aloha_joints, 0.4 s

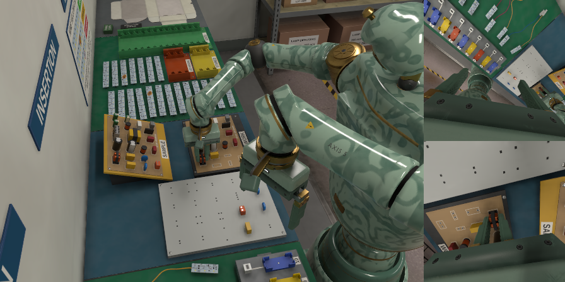R joints 74 56 -79 101 105 -99 -16, 486 -307 28, 0 1 -100, 100 0 0, 19. L joints 147 36 -113 104 162 -108 124, 437 165 359, 0 0 -100, 50 -87 0, 110. Torso joints 278. Base. Camera 627 589 931, -14 -72 -68, -98 20 -1
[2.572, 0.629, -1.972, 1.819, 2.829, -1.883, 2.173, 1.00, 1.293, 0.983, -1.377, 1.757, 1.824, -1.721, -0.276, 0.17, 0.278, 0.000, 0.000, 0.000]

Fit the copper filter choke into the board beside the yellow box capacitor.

[2.572, 0.628, -1.972, 1.817, 2.829, -1.883, 2.172, 1.00, 1.281, 0.979, -1.377, 1.748, 1.810, -1.707, -0.286, 0.00, 0.278, 0.000, 0.000, 0.000]
